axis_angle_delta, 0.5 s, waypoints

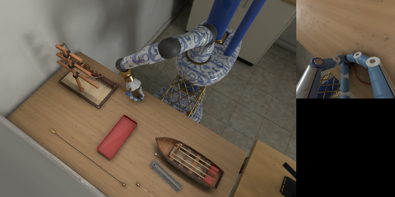R 450 -159 15, 9 56 -82, -12 -81 -57, 8, tips 0 -10 145, 12 4 145, -12 4 144. Base. Camera 964 157 1152, -42 -22 -88, -55 84 6

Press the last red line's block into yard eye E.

position: 0.0 0.0 3.3; rotation: -0.97 0.05 -0.22 0.1; gripper: 0.0; thumb: 0.0 0.6 -0.3; index: -1.4 -0.4 -0.7; middle: 1.4 -0.4 -0.7
base: 0.0 0.0 0.0
